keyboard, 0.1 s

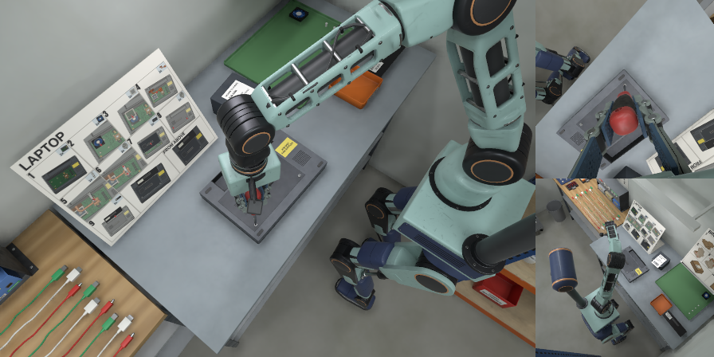R -29 690 292, 0 100 1, -92 1 -38, 31. Base. Camera 884, 0 89 45, 100 0 0

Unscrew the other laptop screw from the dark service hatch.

> q6 x31
